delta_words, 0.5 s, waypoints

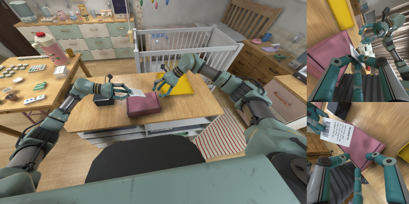R 29 471 440, -63 77 -12, 75 64 14, 44, tips 0 -30 146, 26 15 146, -26 15 146. L -145 457 412, 95 29 10, 26 -94 22, 1, tips 0 10 145, 7 -4 144, -6 -4 144. Base. Camera 623, 0 80 60, 100 0 0

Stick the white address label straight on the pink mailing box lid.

R right 1 tipaway 0i500500500m501500499 L right 51 down 23 away 7 tipaway 5 cw 18 tipright 3 close 1t500497498i497502498m504502497 B500500500
